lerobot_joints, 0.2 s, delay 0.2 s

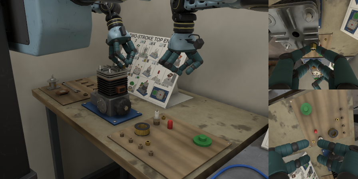R joints 81 68 -90 127 -98 85 89, 382 -234 195, 0 1 -100, -87 50 0, 14, tips 19 -15 109, 19 15 109, -19 15 109, -19 -15 109. L joints 88 36 -100 109 -77 57 48, 390 -6 201, -15 -46 -88, 95 -31 0, 7, tips 18 12 130, 19 -12 131, -19 -4 130, -19 7 130. Torso joints 843. Base. Camera -278 -561 412, 74 57 -34, 61 -79 0
{"right_j1.pos": 80.8, "right_j2.pos": 68.0, "right_j3.pos": -89.9, "right_j4.pos": 126.6, "right_j5.pos": -97.9, "right_j6.pos": 84.8, "right_j7.pos": 89.0, "right_grip.pos": 13, "right_thumb_x.pos": 18.6, "right_thumb_y.pos": -15.2, "right_thumb_z.pos": 109.0, "right_index_x.pos": 18.6, "right_index_y.pos": 15.2, "right_index_z.pos": 109.1, "right_middle_x.pos": -18.6, "right_middle_y.pos": 15.2, "right_middle_z.pos": 108.8, "right_ring_x.pos": -18.6, "right_ring_y.pos": -14.5, "right_ring_z.pos": 108.9, "left_j1.pos": 87.6, "left_j2.pos": 35.8, "left_j3.pos": -99.9, "left_j4.pos": 108.6, "left_j5.pos": -76.6, "left_j6.pos": 57.2, "left_j7.pos": 48.4, "left_grip.pos": 6, "left_thumb_x.pos": 18.4, "left_thumb_y.pos": 11.6, "left_thumb_z.pos": 130.5, "left_index_x.pos": 18.6, "left_index_y.pos": -11.8, "left_index_z.pos": 130.7, "left_middle_x.pos": -18.6, "left_middle_y.pos": -4.0, "left_middle_z.pos": 130.2, "left_ring_x.pos": -18.6, "left_ring_y.pos": 6.6, "left_ring_z.pos": 130.0, "t1.pos": 843.1, "forward.pos": 0.0, "left.pos": 0.0, "turn_left.pos": 0.0}

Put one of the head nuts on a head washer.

{"right_j1.pos": 80.8, "right_j2.pos": 68.0, "right_j3.pos": -89.9, "right_j4.pos": 126.6, "right_j5.pos": -97.9, "right_j6.pos": 84.8, "right_j7.pos": 89.1, "right_grip.pos": 13, "right_thumb_x.pos": 18.6, "right_thumb_y.pos": -15.3, "right_thumb_z.pos": 108.9, "right_index_x.pos": 18.6, "right_index_y.pos": 15.1, "right_index_z.pos": 109.2, "right_middle_x.pos": -18.6, "right_middle_y.pos": 15.2, "right_middle_z.pos": 108.7, "right_ring_x.pos": -18.6, "right_ring_y.pos": -14.7, "right_ring_z.pos": 109.0, "left_j1.pos": 84.9, "left_j2.pos": 26.2, "left_j3.pos": -95.9, "left_j4.pos": 93.8, "left_j5.pos": -66.5, "left_j6.pos": 76.0, "left_j7.pos": 9.4, "left_grip.pos": 0, "left_thumb_x.pos": 18.4, "left_thumb_y.pos": -0.7, "left_thumb_z.pos": 124.9, "left_index_x.pos": 21.6, "left_index_y.pos": 8.9, "left_index_z.pos": 120.3, "left_middle_x.pos": -18.6, "left_middle_y.pos": 14.7, "left_middle_z.pos": 119.4, "left_ring_x.pos": -18.6, "left_ring_y.pos": -10.6, "left_ring_z.pos": 120.6, "t1.pos": 843.2, "forward.pos": 0.0, "left.pos": 0.0, "turn_left.pos": 0.0}
